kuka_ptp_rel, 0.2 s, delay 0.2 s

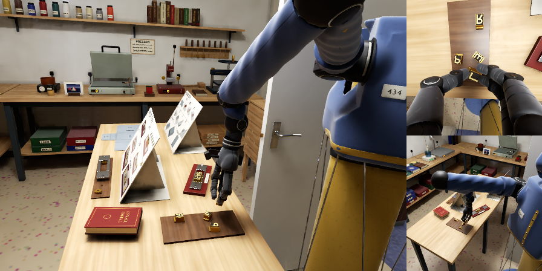R joints 107 2 125 141 57 -25 -76, 402 -522 100, 18 -8 -98, -84 -52 -11, 17, tips 0 -22 176, 15 13 176, -15 22 178. Torso joints 819. Base. Camera 1184 -284 624, -87 -35 -35, -39 92 6

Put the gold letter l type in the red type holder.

PTP_REL {A1 0.96, A2 7.45, A3 -0.22, A4 0.85, A5 4.09, A6 -3.34, A7 -5.49}
GRIP(0.3)
SET_index({index_x 0.0, index_y -1.6, index_z 0.5})
SET_middle({middle_x 0.0, middle_y -1.1, middle_z -0.2})
